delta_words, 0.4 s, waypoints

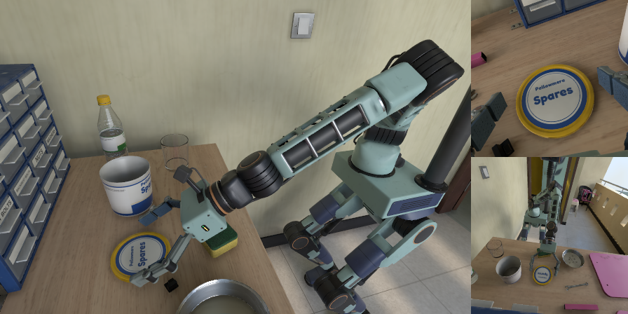R -174 437 346, -82 55 -17, -20 0 98, 132. Camera 1343, 2 53 85, 100 -4 0

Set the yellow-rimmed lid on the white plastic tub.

R left 1 down 9 away 1 tipaway 0 close 2
